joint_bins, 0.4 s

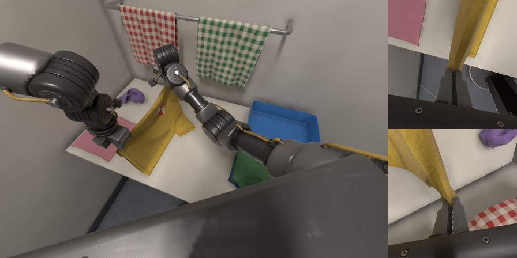R joints 50 -10 -27 74 15 -96 55, 717 -46 227, 50 2 -86, 55 76 34, 4. L joints 113 18 -115 131 -70 3 -17, 413 173 229, 8 10 -99, -57 -81 -13, 3. Torso joints 776. Base. Head -15 56. Camera 119 -19 680, 54 -14 -83, -26 -97 0

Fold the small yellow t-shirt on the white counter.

136 120 136 135 132 137 130 12 162 133 120 124 131 155 113 2 127 128 128 128 128 128
